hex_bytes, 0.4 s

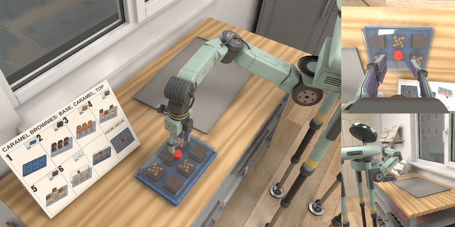R 22 832 622, 0 100 0, -60 0 -80, 58. Base. Camera 989, 0 74 67, 100 0 0

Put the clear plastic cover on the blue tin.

80580466480080080083B800800800
